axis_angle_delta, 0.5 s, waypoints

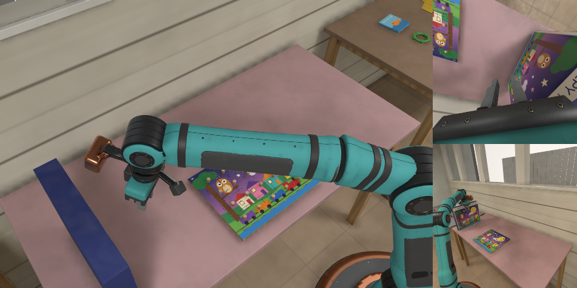R 503 626 299, 12 10 -99, -66 75 0, 26. Camera -29 746 1099, 56 -33 -76, -51 -86 0

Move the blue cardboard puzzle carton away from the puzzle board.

position: 1.1 11.4 6.1; rotation: 0.06 -0.09 -0.99 27.0; gripper: 9.2
